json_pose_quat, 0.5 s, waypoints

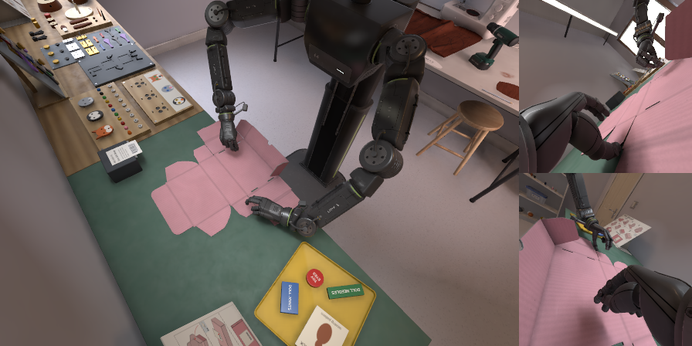R 479 -94 823, 1 26 -96, 60 77 21, 0, tips 14 47 101, 21 39 104, 4 35 100, -8 36 47, -18 35 43. L 577 155 809, 33 -62 -72, -34 63 -70, 44, tips 12 -13 104, 20 -70 106, 5 -70 105, -8 -34 56, -18 -33 50. Base. Camera 846 465 1629, -38 -42 -83, -77 63 4
{"right": {"position": [0.479, -0.094, 0.823], "rotation": [0.039, -0.311, -0.941, -0.127], "gripper": 0.000, "thumb": [0.014, 0.047, 0.101], "index": [0.021, 0.039, 0.104], "middle": [0.004, 0.035, 0.100], "ring": [-0.008, 0.036, 0.047], "little": [-0.018, 0.035, 0.043]}, "left": {"position": [0.577, 0.155, 0.809], "rotation": [0.090, -0.224, 0.899, -0.365], "gripper": 0.044, "thumb": [0.012, -0.013, 0.104], "index": [0.020, -0.070, 0.106], "middle": [0.005, -0.070, 0.105], "ring": [-0.008, -0.034, 0.056], "little": [-0.018, -0.033, 0.050]}, "base": [0.000, 0.000, 0.000]}

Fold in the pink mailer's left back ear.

{"right": {"position": [0.423, -0.215, 0.831], "rotation": [-0.032, -0.409, -0.904, -0.119], "thumb": [0.012, 0.040, 0.104], "index": [0.021, 0.041, 0.104], "middle": [0.004, 0.042, 0.103], "ring": [-0.008, 0.035, 0.051], "little": [-0.017, 0.033, 0.046]}, "left": {"position": [0.575, 0.160, 0.814], "rotation": [0.089, -0.223, 0.899, -0.366], "gripper": 0.053, "thumb": [0.014, -0.004, 0.105], "little": [-0.017, -0.032, 0.050]}}
